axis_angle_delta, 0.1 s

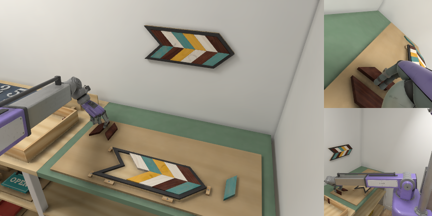R 785 -178 45, 0 0 -100, -33 -94 0, 51, tips 15 15 122, 24 80 123, 6 81 123, -9 31 78, -19 32 70. Base. Camera -228 -493 775, 85 0 -53, 1 -100 2

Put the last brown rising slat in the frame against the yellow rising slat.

position: -0.1 0.0 -0.6; rotation: 0.11 -0.11 0.99 0.1; gripper: 4.8; thumb: 0.0 0.2 0.0; index: 0.0 -0.2 0.0; middle: 0.0 -0.2 0.0; ring: 0.0 0.0 -0.1; little: 0.1 0.0 0.0
base: 0.0 0.0 0.0
